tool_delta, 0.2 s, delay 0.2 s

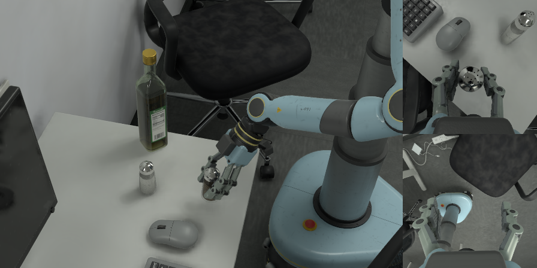R 144 911 1688, 0 100 0, 41 0 91, 104. L 39 1049 864, -52 82 -26, -44 1 90, 41. Camera 1870, 2 71 70, 100 -2 0

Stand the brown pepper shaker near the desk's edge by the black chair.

R500500500 L476496503499499500497
